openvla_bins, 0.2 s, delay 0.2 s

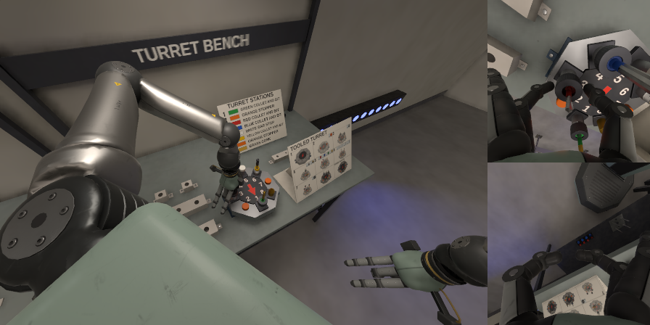R 393 313 452, -6 64 77, -100 -6 -3, 18, tips 0 -19 129, 23 102 129, 0 17 131, -23 102 129. L -47 127 712, 1 63 78, 55 -65 53, 46, tips 0 33 145, 23 -101 130, 0 -31 147, -23 -101 131. Base. Head 32 50. Camera 750, 0 -64 -77

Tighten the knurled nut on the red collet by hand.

128 128 128 128 128 128 37 128 128 128 128 128 128 128 128 128 128 128 128 128 128 128 128 128 128 94 128 128 128 128 128 128 128 128 128 128 128 128 128 128 128 128 128
